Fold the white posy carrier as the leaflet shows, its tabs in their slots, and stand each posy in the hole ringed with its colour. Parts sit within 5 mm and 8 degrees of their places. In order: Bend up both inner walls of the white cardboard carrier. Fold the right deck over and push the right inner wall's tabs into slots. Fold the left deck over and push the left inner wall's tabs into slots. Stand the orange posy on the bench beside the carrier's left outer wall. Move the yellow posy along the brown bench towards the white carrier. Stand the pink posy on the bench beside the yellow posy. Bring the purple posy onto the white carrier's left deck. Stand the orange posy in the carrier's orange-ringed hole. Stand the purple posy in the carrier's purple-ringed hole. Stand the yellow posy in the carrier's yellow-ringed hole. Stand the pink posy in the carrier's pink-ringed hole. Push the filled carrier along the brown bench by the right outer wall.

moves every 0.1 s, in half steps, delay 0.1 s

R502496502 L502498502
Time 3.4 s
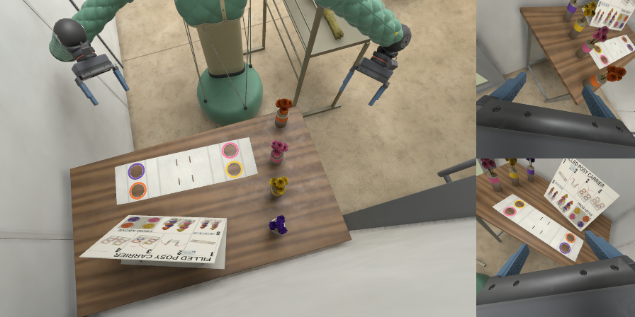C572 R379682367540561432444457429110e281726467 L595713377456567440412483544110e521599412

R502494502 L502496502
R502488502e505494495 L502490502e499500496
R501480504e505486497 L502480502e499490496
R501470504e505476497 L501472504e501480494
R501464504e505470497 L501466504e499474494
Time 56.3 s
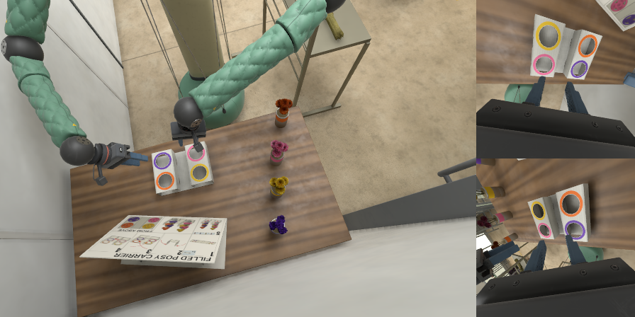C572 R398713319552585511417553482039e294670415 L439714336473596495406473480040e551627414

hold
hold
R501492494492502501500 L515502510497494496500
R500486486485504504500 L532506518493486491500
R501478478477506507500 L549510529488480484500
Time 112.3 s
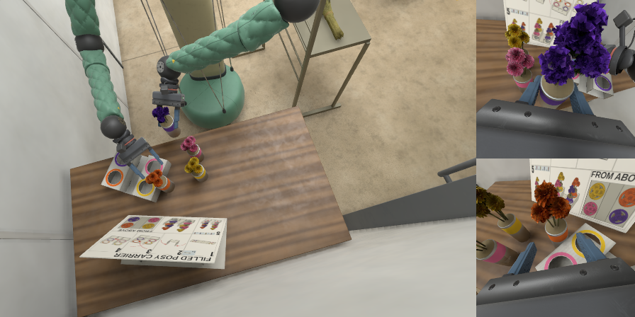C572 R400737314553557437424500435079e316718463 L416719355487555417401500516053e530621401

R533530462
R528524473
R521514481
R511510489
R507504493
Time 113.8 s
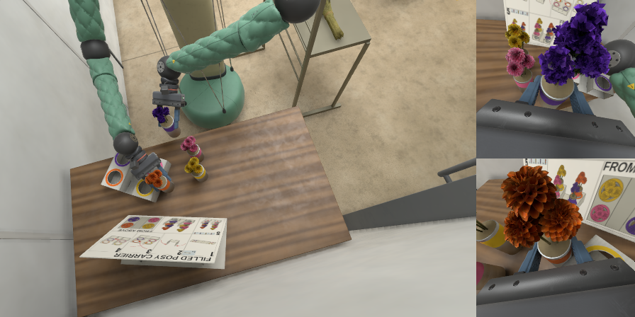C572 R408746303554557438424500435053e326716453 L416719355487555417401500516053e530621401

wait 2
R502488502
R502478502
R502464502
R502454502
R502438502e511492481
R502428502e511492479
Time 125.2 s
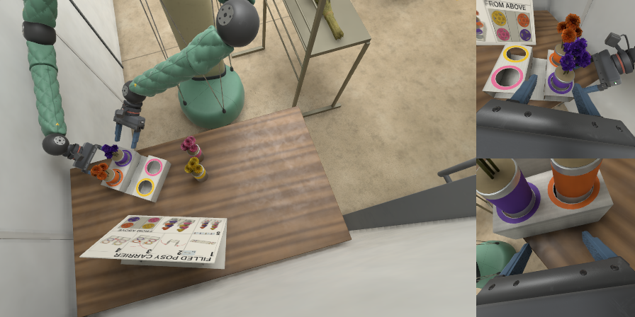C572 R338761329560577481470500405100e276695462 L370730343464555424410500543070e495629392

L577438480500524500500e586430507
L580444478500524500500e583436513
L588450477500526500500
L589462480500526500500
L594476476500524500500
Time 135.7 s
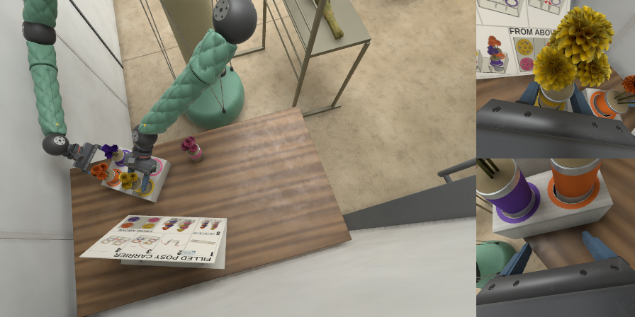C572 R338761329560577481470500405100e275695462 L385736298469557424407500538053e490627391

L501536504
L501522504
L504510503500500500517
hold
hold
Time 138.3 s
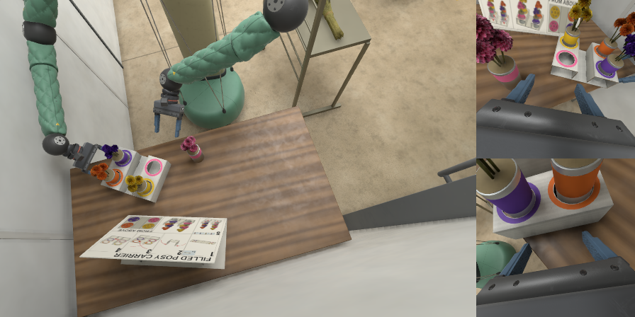C572 R338761330560577481470500405100e276695462 L412734355479558421403500525079e524627399

L602498504500494500500e590514548
L590496490500494500500e582520551
L575500484e559510538
L553498483e532494518
L534498490e517492508
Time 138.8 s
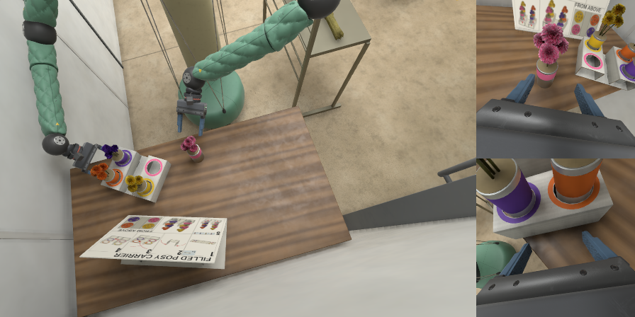C572 R338761330560577481470500405100e276695462 L436734354483558421402500521079e547630412

L517496496e504498503
L506496501e498502500
hold
hold
L500510486
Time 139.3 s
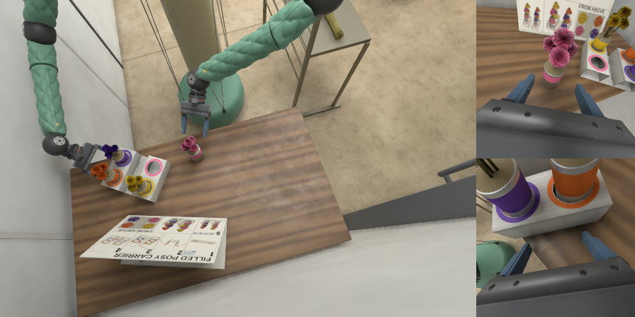C572 R337762329560577481470500405100e276695462 L439734353483558421402500521079e550629414

L496524467
L494536451
L491542444
L492538451
L497524465
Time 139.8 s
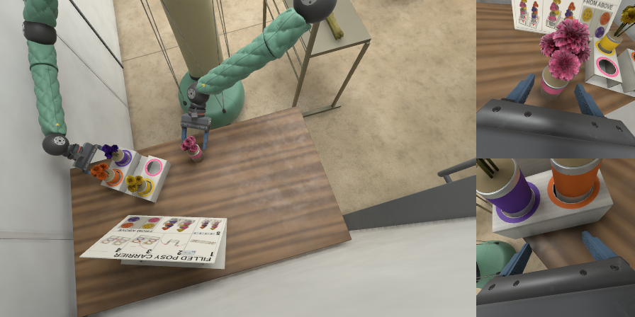C572 R337762329560577481470500405100e276695462 L437743341483559421402500521079e544633412

L499512480
L501506490
hold
L502498500
L500498502500500500465
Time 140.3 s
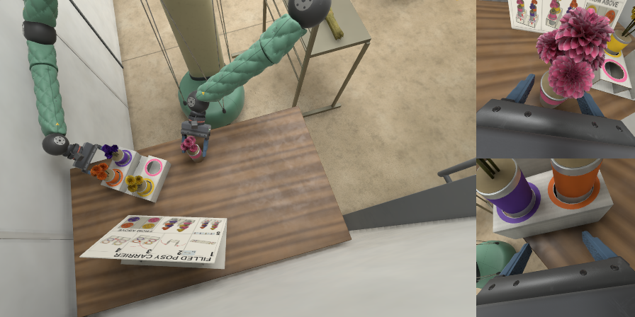C572 R338761330560577481470500405100e276695462 L437746336483558421402500521079e541636410

hold
hold
L502498502
hold
hold
hold
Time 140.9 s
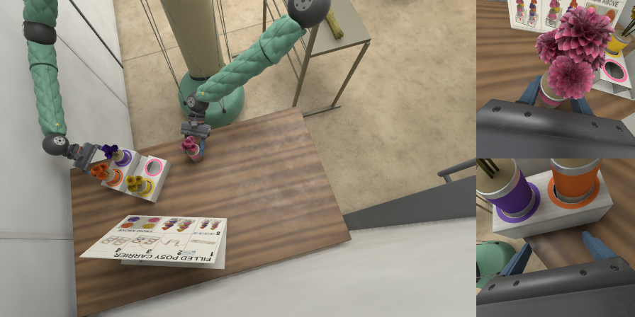C572 R337762329560577481470500405100e276695462 L436746336483558421402500521053e541636410

hold
L502488502
L502476502
L502460500e497472490
L502448502
L502446502
L502456502
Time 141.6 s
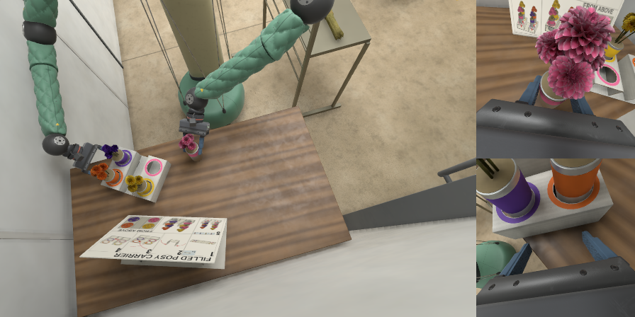C572 R338761329560577481470500405100e276695462 L436739336483559421402500521053e542630409

L502468502
L502482502
hold
hold
L502496502
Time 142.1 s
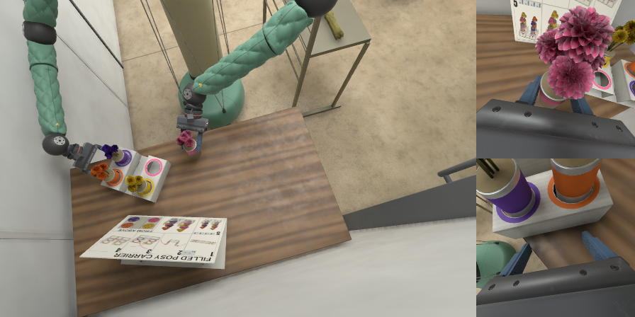C572 R337762329560577481470500405100e276695462 L436733336483559421402500521053e544626409

hold
L502494502
L500484502
L496474501
L476470495500502500500
L453472488500506500500
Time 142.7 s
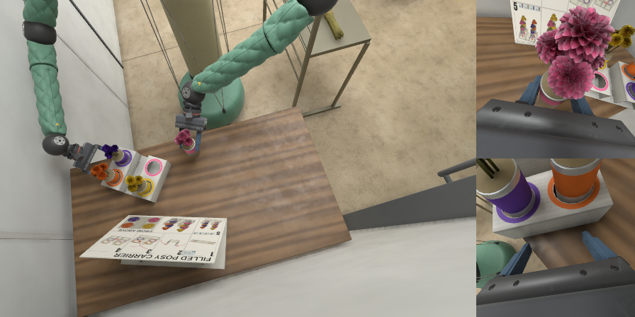C572 R337761329560577481470500405100e276695462 L435729336483559421402500521053e544624409

L424482478500510500500e436492463
L405492471500514500500e415500456
L395498470500514500500e410508460
L397500472500514500500e408510464
L412500476498514500500e419510471
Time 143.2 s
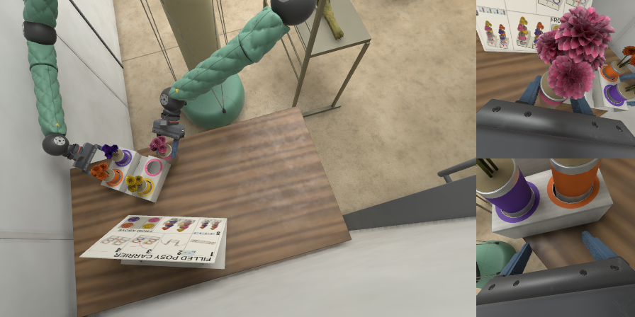C572 R337762329561577481470500405100e276695462 L411727328474559423405500532053e528623400

L426498480498512500500
L445498487
L463496491500502502500
L478498495
L488498498
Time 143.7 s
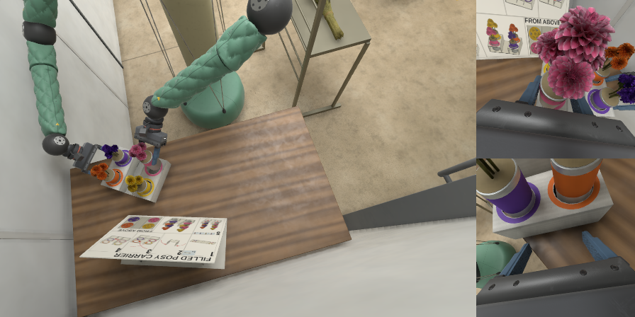C572 R338761329560577481470500405100e275695462 L394728323469558425408500538053e513624395

hold
hold
hold
L497498496
L489502490
L491506493
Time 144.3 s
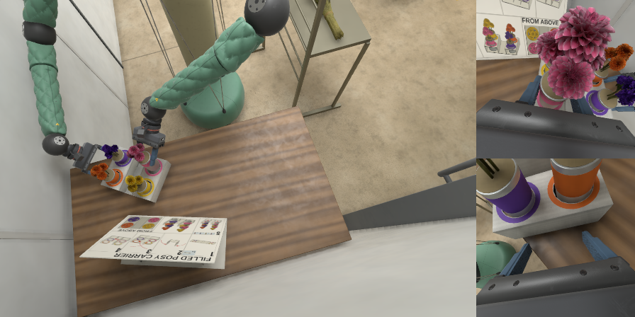C572 R337761329560577481470500405100e275695462 L393728322469558425408500538053e511625394

L494512497
L500520500
L502530502
L501542504
L502550502
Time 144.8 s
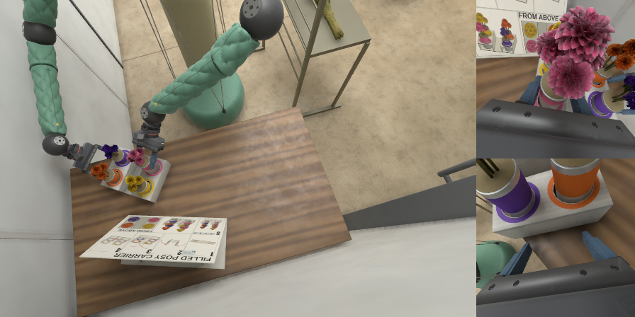C572 R337762329560577481470500405100e275695462 L391734320469558425408500538053e508629395

L502546502
L502536502
L501522504
L502510502500500500517
L501504504
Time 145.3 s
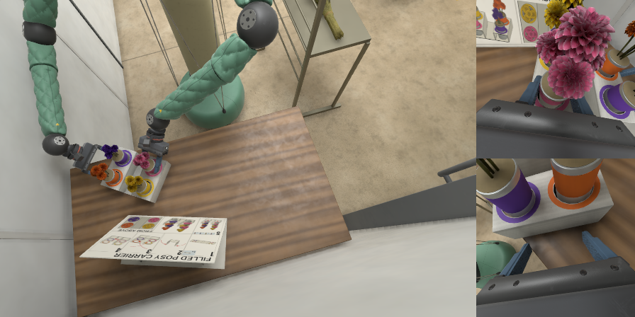C572 R337762329560577481470500405100e275695462 L391745320469558425408500538053e505638397

hold
hold
hold
hold
R502494502 L510484517e497488496
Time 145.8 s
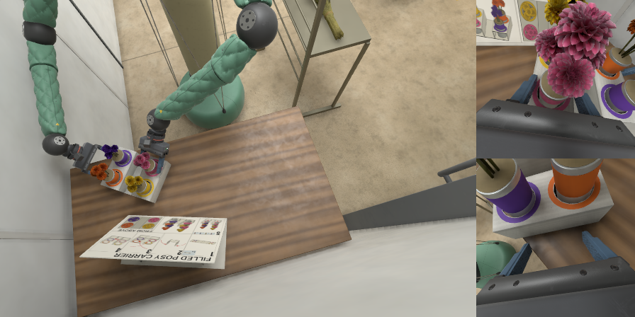C572 R337762329560577481470500405100e276695462 L391746320469558425408500538070e505639397

R504492503 L517470537e514480498
L527454554
L538444566
L544440566
R502496500 L550442563500498500500
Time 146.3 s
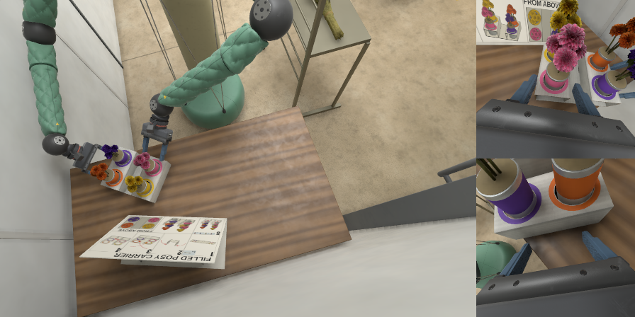C572 R338761330560577481470500405100e275695462 L397736333469558425408500538070e514632398

R506496499 L557444558
R510498497 L563446555500496500500
R514498498 L566444551e562460518
R514496498 L566446551498498500500e562464522
R512494500 L568446551498498500500e563464527
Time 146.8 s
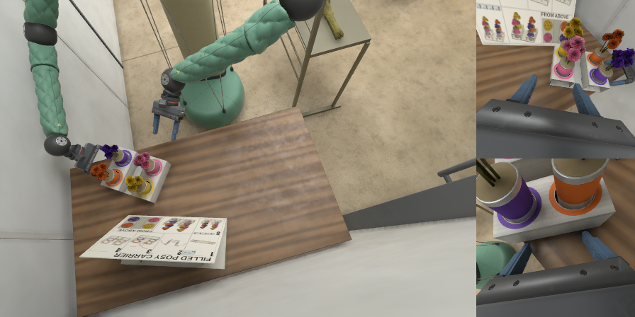C572 R340761329560577481470500405100e277696461 L414721348471558424407500536070e534622403

R510496499 L568446551500498500500
R510498499 L568442549500496500500
R510496497500498502500 L568446551
R515496494500496500500 L561452544498498500500
R519496490500494500500 L552460537
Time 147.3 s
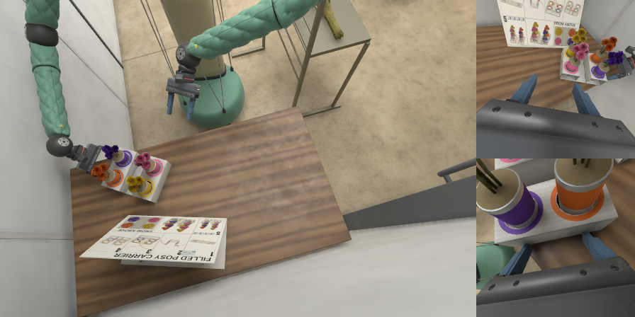C572 R343761327560578482471500404100e278696460 L432707362472558423406500534070e553612412

R523498491500492500500 L537470527
R523496491500492500500 L526478520500498500500
R521498493500494500500 L516486514
R517496494498496500500 L509490509
R512496498
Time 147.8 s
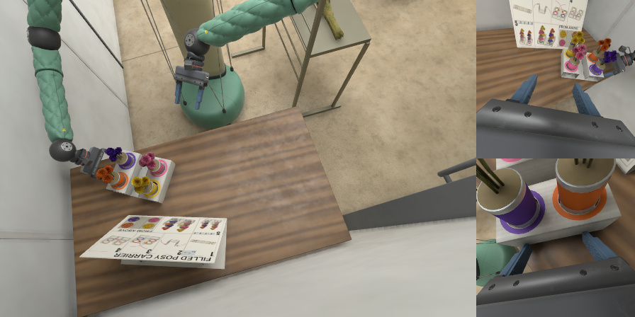C572 R348761325561578485477500403100e282696455 L439701367473558423406500533070e563607419

R508496499500498500500
hold
hold
hold
R508496501500498500500e522508485
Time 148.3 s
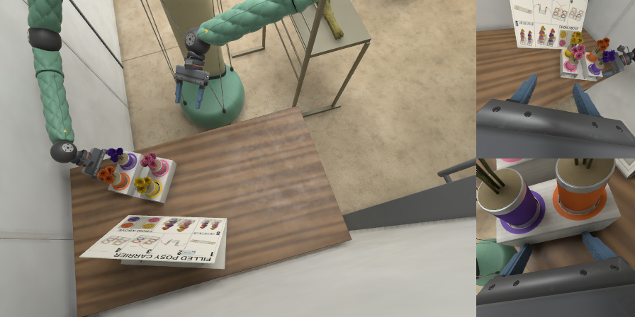C572 R349761324562578486478500402100e283696453 L440700367473558423406500533070e563607420

R514496498500496500500 Le495498495
R525498495500494500500
R534496490498490500500
R542496489498488500500
R548496488500486500500
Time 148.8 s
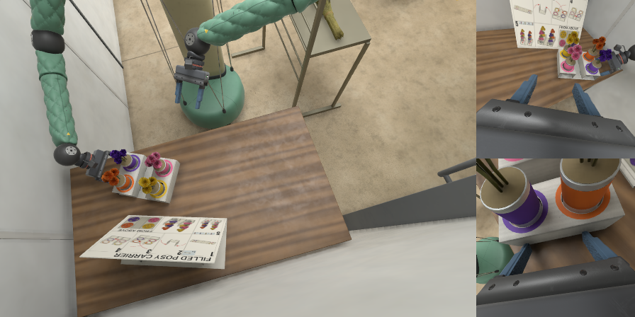C572 R354761322562577489484499401100e287697450 L439700367473558423405500533070e563606420

R552496489500484500500
R550494488500484500500
R549496492500486500500
R551494493500486500500
R551496497500486500500
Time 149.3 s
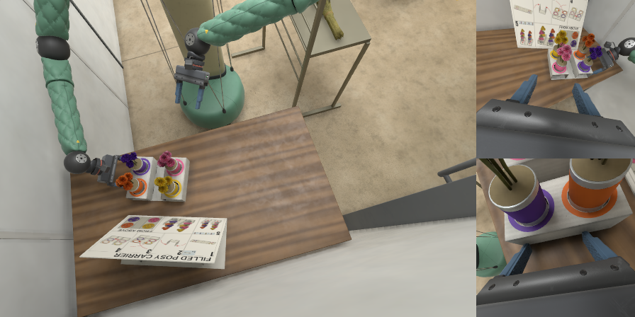C572 R367761319563578498497500400100e295696441 L440700367473558423406500533070e563606420

R551494497498484500500
R551500497498484500500e556500461
R551496497500486500500
R552496501500486500500
R548496500500486500500
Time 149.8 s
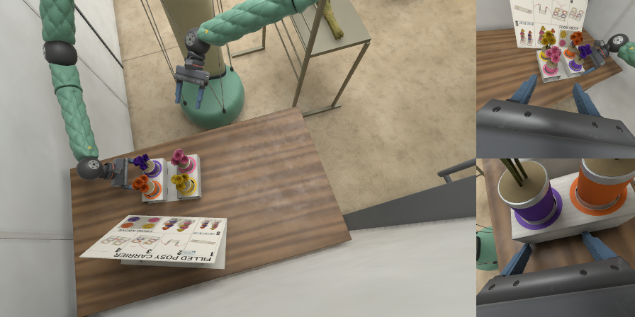C572 R380761317563577507511500401100e305696433 L440700367473558423405500533070e563606420

R544496504500486500500
R534496504500490500500
R526496503500492500500
R520496503500494500500
hold
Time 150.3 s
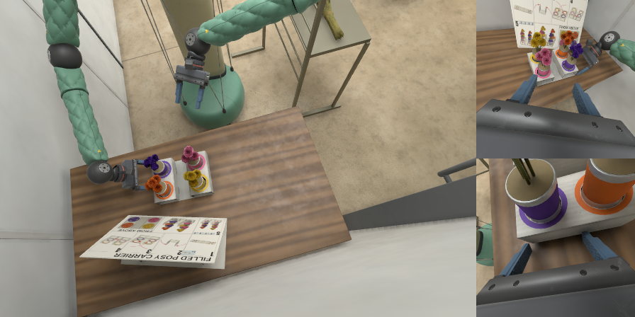C572 R390761317562577513521500402100e312695428 L440700367473558423406500533070e563606420

R502496502500498500500
R490492501
R476484499
R456470494498502498500
R444454495499508494500
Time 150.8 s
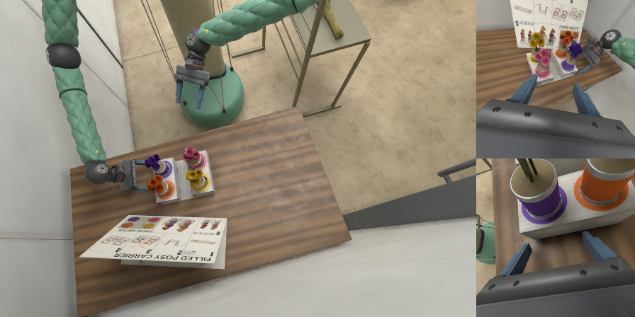C572 R387759317562577513521500402100e311694427 L440700367473557423406500533070e563606420

R439434502499518490500e461500521
R438418512500526486500e450506540
R443404519500528482500e445506547
R449402519500528482500e450504546
R457414519502526484500
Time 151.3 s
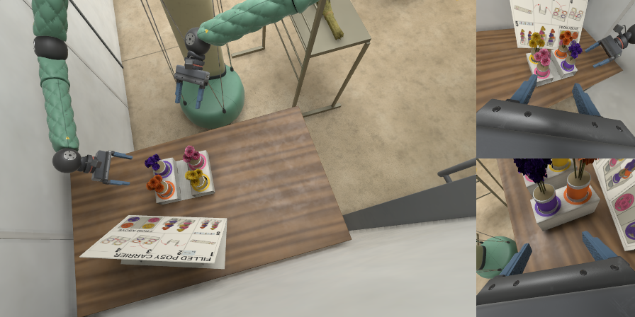C572 R372739318572570500502498400100e295694438 L440700367473557423406500533070e563606420

R464426515502522486500
R474444511500516488500
R483460508499512492500
R491474505501508494500
R497486506
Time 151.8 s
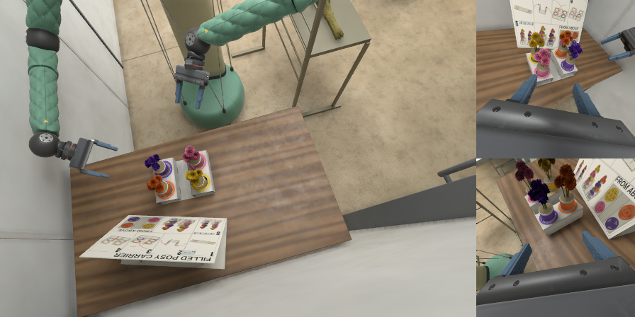C572 R363723321577562487484499401100e283694450 L440700367473558423406500533070e563606420

hold
hold
hold
hold
hold
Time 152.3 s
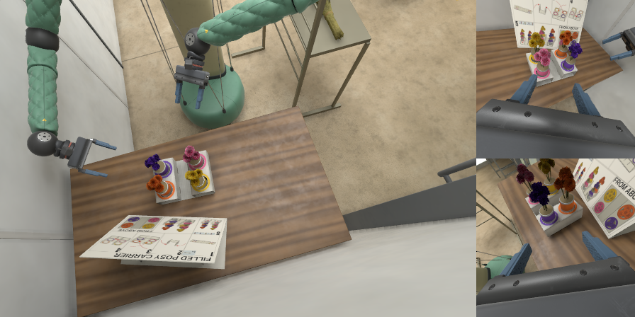C572 R363722322578561487484500401100e283694450 L439700367473558423406500533070e563606420

hold
hold
hold
hold
hold
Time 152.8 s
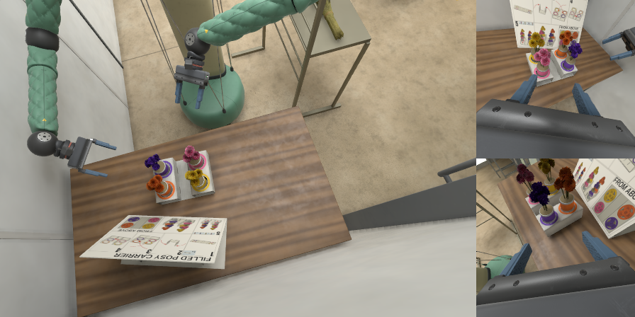C572 R363722322578561487484500401100e283694450 L439700367473558423406500533070e563606420

done
